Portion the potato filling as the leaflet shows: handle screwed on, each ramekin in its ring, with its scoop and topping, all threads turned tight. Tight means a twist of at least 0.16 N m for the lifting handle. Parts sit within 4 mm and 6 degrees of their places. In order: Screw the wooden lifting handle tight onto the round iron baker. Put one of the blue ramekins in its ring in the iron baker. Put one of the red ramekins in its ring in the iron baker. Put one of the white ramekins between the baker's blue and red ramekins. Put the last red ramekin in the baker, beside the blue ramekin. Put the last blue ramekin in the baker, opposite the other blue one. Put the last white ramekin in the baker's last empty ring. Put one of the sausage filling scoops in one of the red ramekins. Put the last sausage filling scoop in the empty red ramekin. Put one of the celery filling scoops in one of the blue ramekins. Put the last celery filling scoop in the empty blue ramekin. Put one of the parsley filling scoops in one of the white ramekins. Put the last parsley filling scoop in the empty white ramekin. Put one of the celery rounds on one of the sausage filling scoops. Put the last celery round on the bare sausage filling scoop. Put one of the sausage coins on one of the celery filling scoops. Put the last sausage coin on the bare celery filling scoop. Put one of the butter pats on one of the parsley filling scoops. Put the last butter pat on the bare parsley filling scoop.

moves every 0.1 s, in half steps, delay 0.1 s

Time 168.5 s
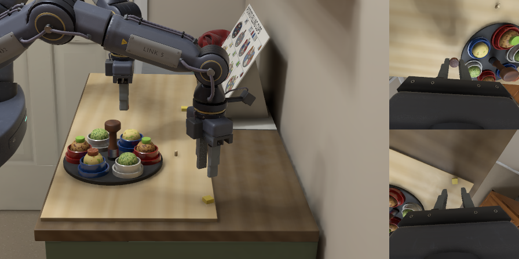C523 R512649543500600501550501413034e436568549 L462644621500600500503500400023e414542666

R500502503 L519498436
L512502454
L507504478
L502504491
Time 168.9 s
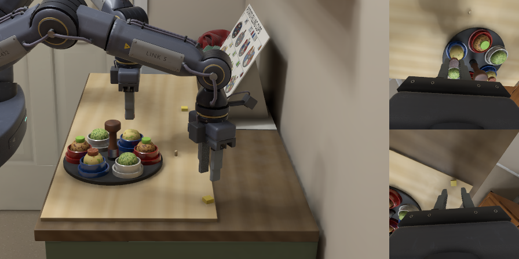C523 R513650543500600500551500414034e437570549 L466644606500600500503500400023e418548656

R497498500 L498502499
hold
L499500502
R498498503
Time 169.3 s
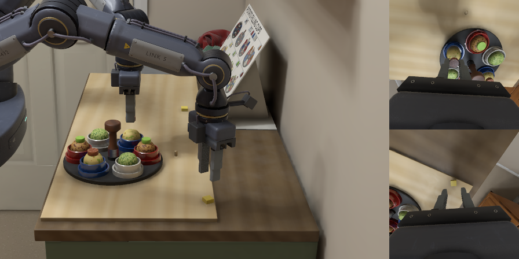C523 R513650543500600500551500414034e437570549 L467644604500600500503500400023e419549654

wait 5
R498496503 L498498503
hold
L498498503
hold
hold
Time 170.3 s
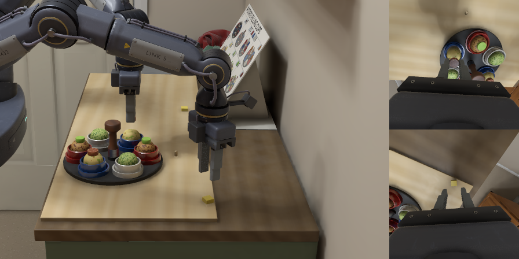C523 R513650543500600500551500414034e437569549 L467644604500600500503500400023e419549655

R498522503500502500497 L498514503
R496546505 L498530503
R496554502500502500500 L498532503
R497546500500504500500 L499522502
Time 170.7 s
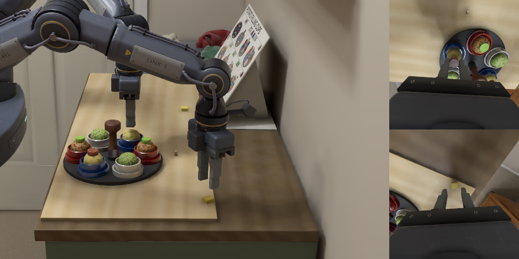C523 R513656543500600500550500414032e438571549 L467649604500600500503500400023e420550654

R497536500 L499512502
R498526503500502500500 L499506502
R499516502 L498502503
R499508502
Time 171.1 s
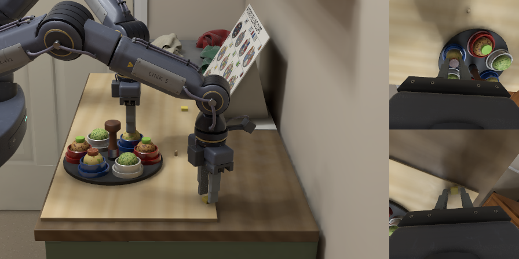C523 R513664543500600500549500413031e440575549 L467651604500600500503500400023e421551653

hold
hold
R496498502
hold
hold
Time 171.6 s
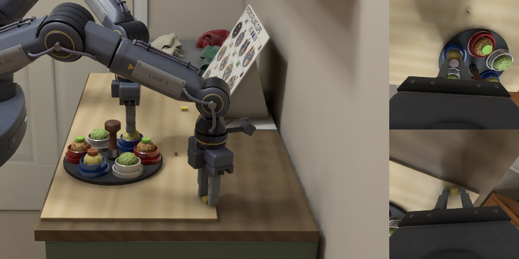C523 R513665543500600500549500413031e440576549 L467651605500600500503500400023e421551653

R499498502
hold
hold
R498498503500502500497 L499500502500500500510
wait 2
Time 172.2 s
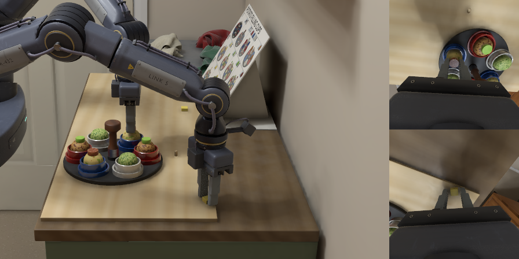C523 R513665543500600500548500412031e440576549 L467651605500600500503500400023e421551653

hold
R497496500500498500497
hold
R499498502498500499497
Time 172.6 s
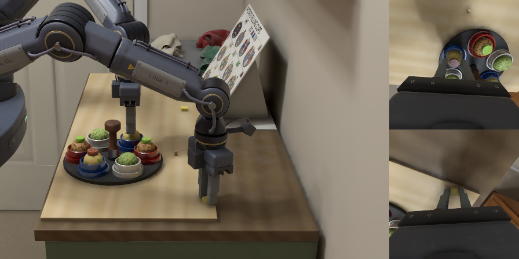C523 R513665543499600500548501412025e440576549 L467652605500600500503500400033e421551653

hold
R498498503500500500497
hold
R497498500500500500497
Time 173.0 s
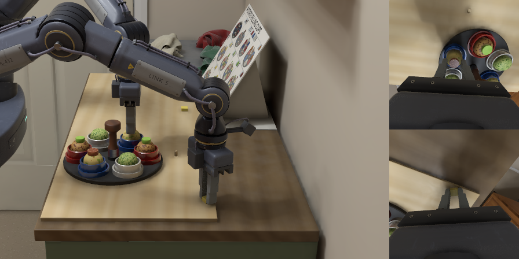C523 R513665543500600500548500413019e440576549 L467652605500600500503500400033e421551653

hold
R496494502 L499494502
R491478506 L498476503
R483462512501502498500 L500456510
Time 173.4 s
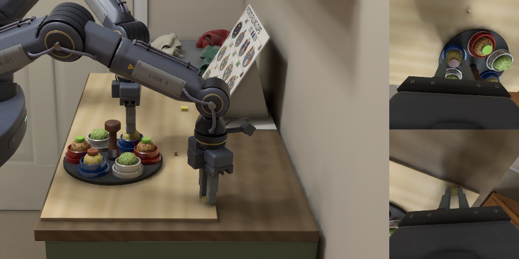C523 R513665543500600500548500413018e440576549 L467651605500600500503500400033e421551653

R462452524501508498500 L513454535
R442452536500514500500 L529460565
R428454545499520502500 L539474590
R418456551499524502500 L545486600
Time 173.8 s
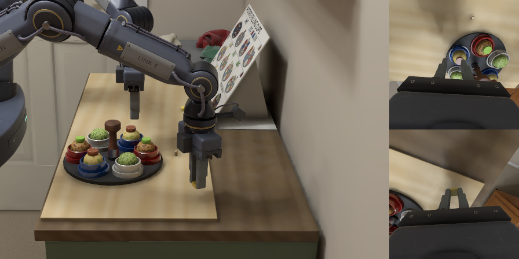C523 R505656548500600501544500410018e434564549 L470643611500600500503500400033e419548659

R414458553500526500500 L545496602
R414462553500526500500 L543498601500502500500
R411464553500526500500 L543502601
R414470553502526501500 L546506601
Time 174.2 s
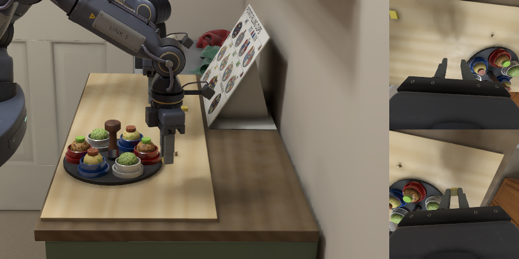C523 R488648558501600500526500403018e421547553 L480641633500600500503500400033e421547671

R422476549502524501500 L548508602501500498500
R434486540500522503500 L545512600
R453494529499518502500 L545514600
R468500518500512500500 L543516598
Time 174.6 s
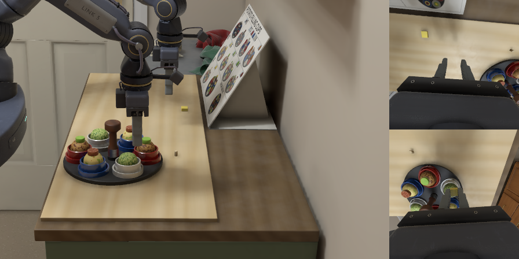C523 R472643568500600500509500400018e409538555 L490643654500600500502500400033e424551680

R483504509500506500500 L539518588
R492504504 L531520569
R497502500502502501500 L521516549
L511514529
